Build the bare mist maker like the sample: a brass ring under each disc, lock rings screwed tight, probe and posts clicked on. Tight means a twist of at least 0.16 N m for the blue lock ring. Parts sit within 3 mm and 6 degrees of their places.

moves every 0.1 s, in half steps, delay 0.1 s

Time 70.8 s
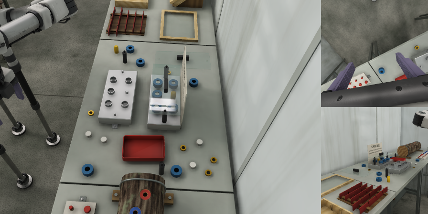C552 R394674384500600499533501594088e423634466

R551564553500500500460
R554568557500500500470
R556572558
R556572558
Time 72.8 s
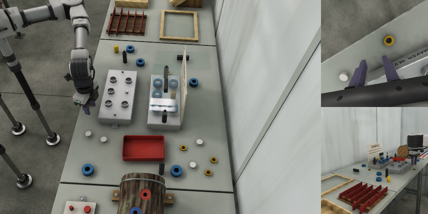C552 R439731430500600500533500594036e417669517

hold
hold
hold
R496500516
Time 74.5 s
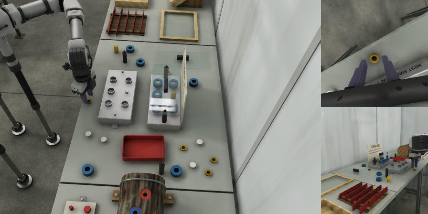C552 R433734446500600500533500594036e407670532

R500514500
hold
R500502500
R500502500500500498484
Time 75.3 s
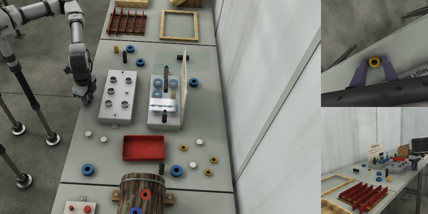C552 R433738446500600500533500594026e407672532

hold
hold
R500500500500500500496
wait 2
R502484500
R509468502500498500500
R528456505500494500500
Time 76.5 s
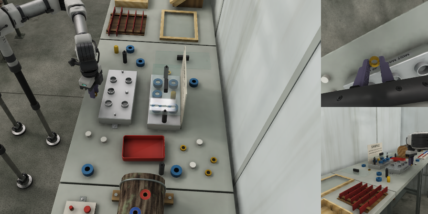C552 R443726448500600500526500597023e408666531

R566464516502488500500
R549484512500492498500
R531500509500494498500
R515506502
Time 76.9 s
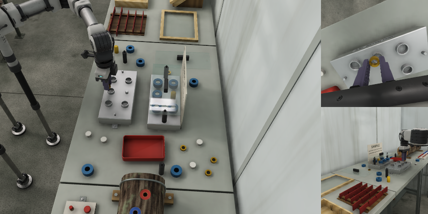C552 R456718452500600500517500598023e410662528

hold
R500502500
hold
R498504500
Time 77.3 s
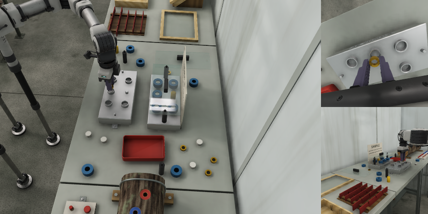C552 R458719452500600500516500599023e410662527

R497516503
R496528507498500499500
R497526505
R499516502
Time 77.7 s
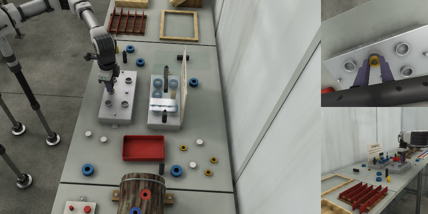C552 R458723453501600499516501599023e409664529

R500510500
R500506500
R500504500
R500504500500500500510
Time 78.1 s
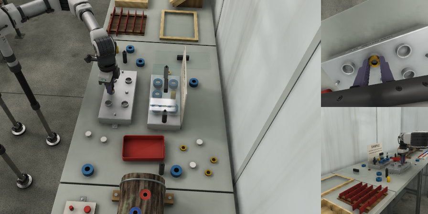C552 R458725453501600499516501599023e409665529

R500502500500500500509
hold
hold
hold
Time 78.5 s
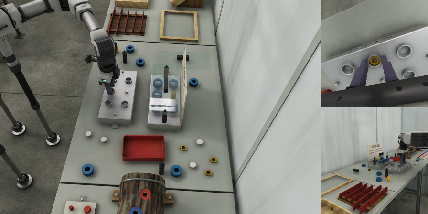C552 R458725453501600499516501599032e409666529

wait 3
R498488500
R490478501
R472476505e490496511
R456480507
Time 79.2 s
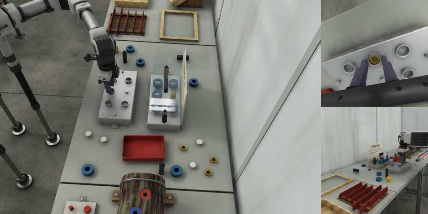C552 R457723453501600499516501599032e409664529

R456488507
R468496506
R484498502
hold
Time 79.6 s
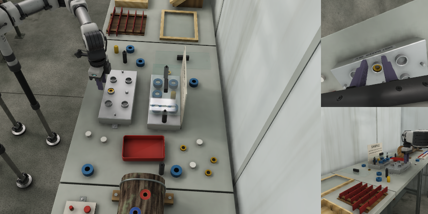C552 R448720454501600499516500599032e405664534

hold
R500500500
B501500500
B508500500
B522500500
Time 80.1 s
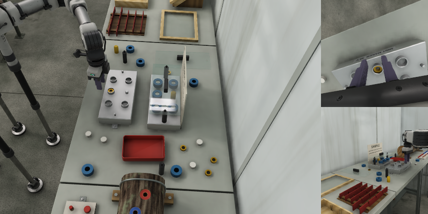C552 R448720455501600499516501599032e405664534

B538500500
B550500499
B556500499
B557500499
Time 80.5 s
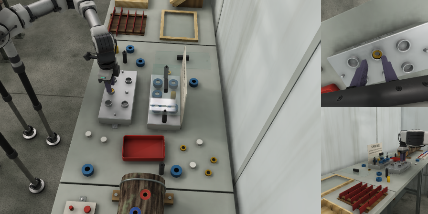C552 R461720450501600499516501599032e418664529

B552500500
B543500500
B531500500
B515500500
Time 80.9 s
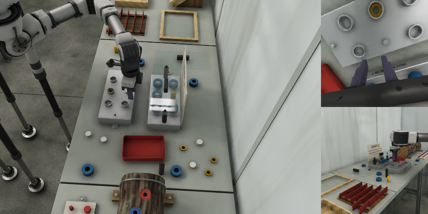C552 R483720442501600499516500599032e440664521

hold
hold
hold
hold
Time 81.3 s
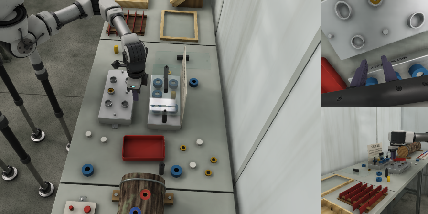C552 R486720441501600499516501599032e443664520

hold
hold
hold
hold
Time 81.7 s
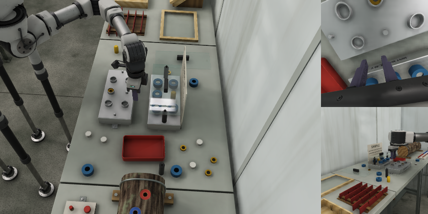C552 R486720441501600499516501599032e443664520

R500484502500494500504
R503464503500486500500
R510444514500474500500
R520432530500462500500
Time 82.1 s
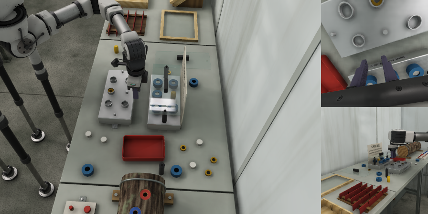C552 R486716441501600499511501599032e443662520

R534438551500452500500
R544454569500444500500
R553476579500438500500
R557490585500434502500
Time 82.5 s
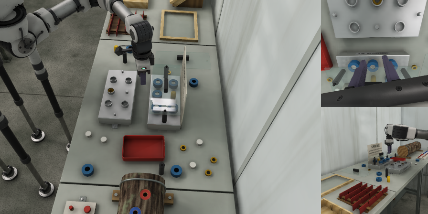C552 R493704451501600499477501597036e439655523

R557498587502430501500
R557500587502428500500
R557502587501430498500
R557504585500430500500
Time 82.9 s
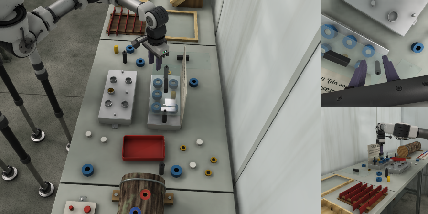C552 R505702470500600500431500573036e436653526

R554518581500432500500
R550536574502434500500
R540558560502438500500
R529576542501442498500
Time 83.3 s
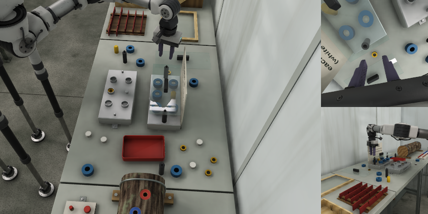C552 R517706488500600500404500529036e436654526

R516588523501450498500
R507588511500458500500
R500570502500468500500
R500548500500480498500
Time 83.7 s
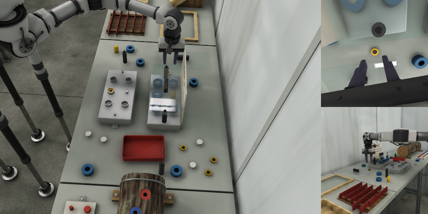C552 R521724494499600500400499491036e438663525

R500524500500492498500
hold
hold
hold
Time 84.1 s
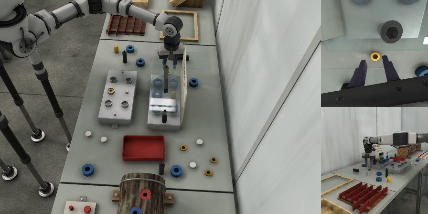C552 R521731494500600500402500482036e437666526

R498516499
R496532499502500501500
R498534499e501524498
R500524498e501520498
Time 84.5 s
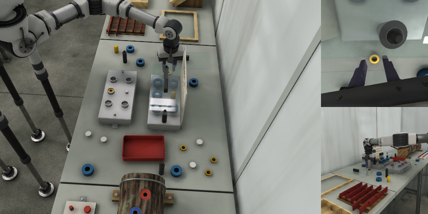C552 R521735494500600501402500482036e438667526

R500514500
R500506502
hold
R500500500
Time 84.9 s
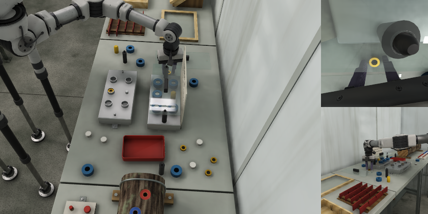C552 R521738494500600501402500482036e438670525

R500500500500500500484
hold
hold
hold
hold
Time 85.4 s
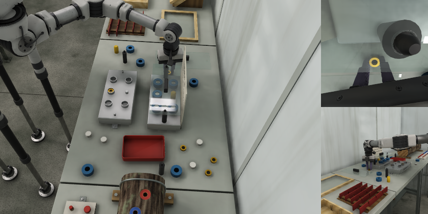C552 R521738494500600501402500482023e438670525

hold
R500500500500500500496
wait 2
R500480500e499498502
R500458500
R496428499
R487406499
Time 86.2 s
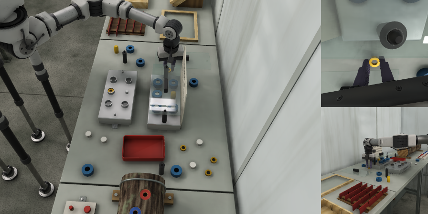C552 R521732494500600501402500482023e437669526

R473398501
R461402500
R444422489
R426448477
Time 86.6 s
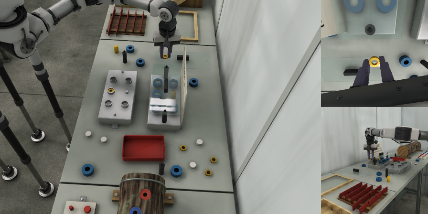C552 R514710493500600501402500482023e433658529

R415484459
R410514446
R413532440
R416540437e476526519
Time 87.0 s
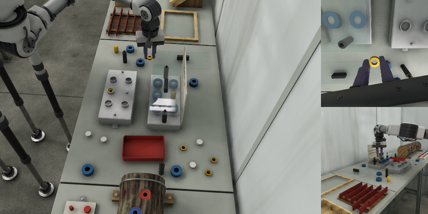C552 R496708484500600501402501482023e424654535

R420544438e485524512
R426542442e488520509
R441532455e491512506
R459522469e493510506
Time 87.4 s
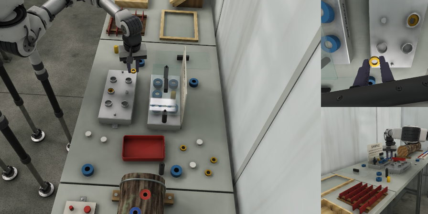C552 R479717472500600501402500482023e419658538

R480510485
hold
R500500500
hold
R500502500
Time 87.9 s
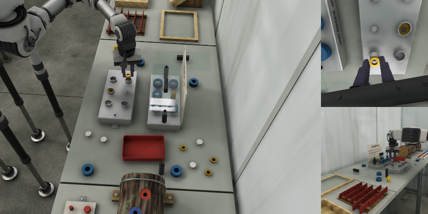C552 R475719469500600501402500482023e419660538

R500516500498500499500
R500528502
R500526502498500499500
R502516500
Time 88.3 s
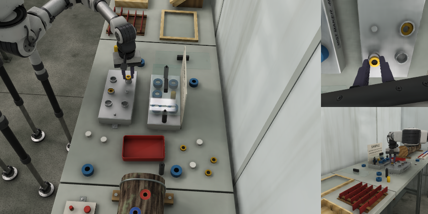C552 R475723469500600500402500482023e418662538

R500510500
R500508500
R500506500
R500504500500500500510
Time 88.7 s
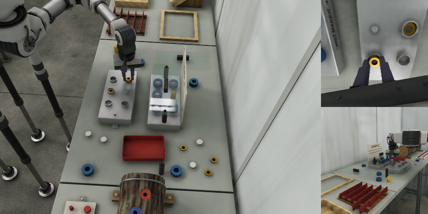C552 R475725469501600499402500482023e418663539

R500502500500500500509
hold
hold
hold
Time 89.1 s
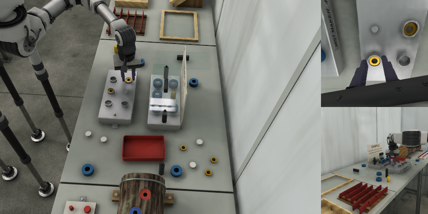C552 R475725469501600499402500482033e418663539

hold
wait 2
R502482500
R501460498500500500504
R506436490
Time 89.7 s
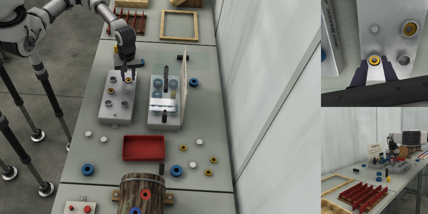C552 R476724469501600499402500482032e418663538

R513420478
R527424458
R538438437
R546462422
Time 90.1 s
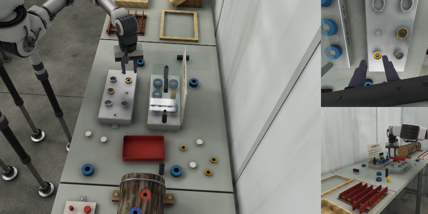C552 R479709464501600499402501482036e423655535

R552482413
R555494408
R555498408
R556500410
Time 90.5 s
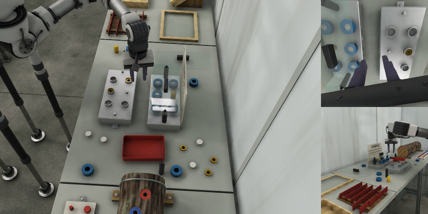C552 R489703446500600499402500482036e440650521

R556500410
R555500408501500498500
R555500408
R555500408
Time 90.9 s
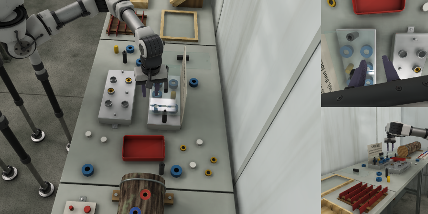C552 R501703426500600500402500482036e455650502

R556502410
R556502410
R556500410
R556500410
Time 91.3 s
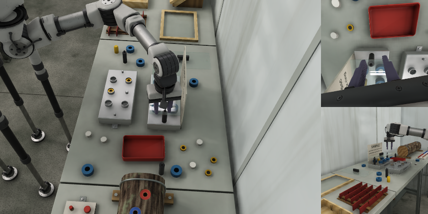C552 R513703406500600500402500482036e464650480

R556504412
R555518422
R553536439
R546560470
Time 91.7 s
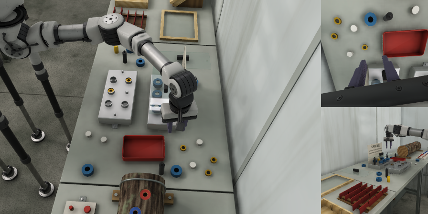C552 R525704387499600500402499482036e467653455

R537580501
R526588529
R514584540
R507566537
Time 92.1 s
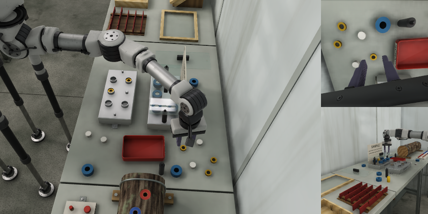C552 R533720385500600500402500482036e467661447

R504544524
R503522512
hold
R500500502
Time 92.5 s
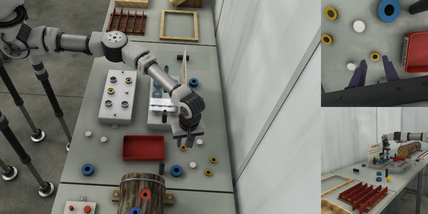C552 R534730390500600500402500482036e468666452

hold
hold
hold
R498520500
R498538500
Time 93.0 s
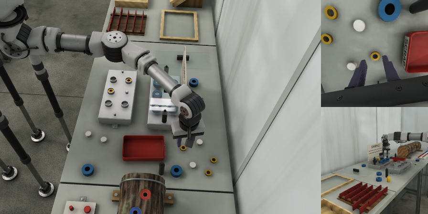C552 R534731390500600500402500482036e468666452

R498538500500500502500
R500524500
R500512500
R500506500
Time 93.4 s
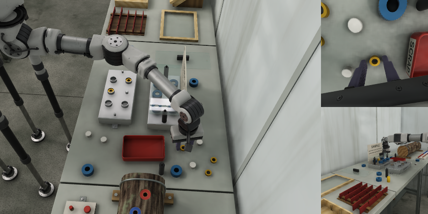C552 R534737391499600500402499482036e468670451

R500504500
hold
R500500500500500500483
hold
hold
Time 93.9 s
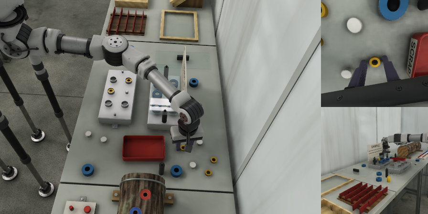C552 R534738391499600500402499482036e468670451

hold
hold
hold
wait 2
R500482500
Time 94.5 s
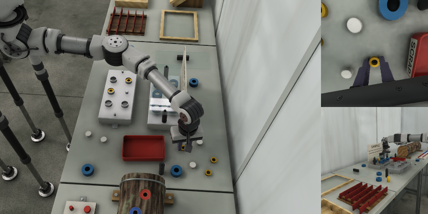C552 R534738391499600500402499482023e468670451

R500458500
R500428500
R498408500
R493396506
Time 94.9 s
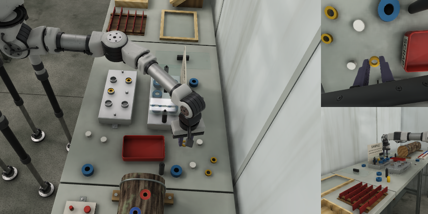C552 R534727391500600500402500482023e468666452

R485396512
R467410523
R450430537
R431454553
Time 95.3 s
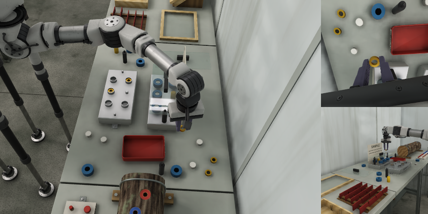C552 R528706394500600500402500482023e467654458

R419476562
R411492566e476492609
R409500566e472498602
R409502566e466496595
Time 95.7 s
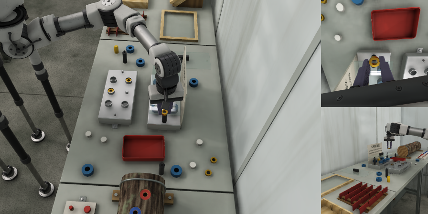C552 R511701407501600500402501482023e464649480

R409500566e461496590
R409502566
R411504566
R413516563
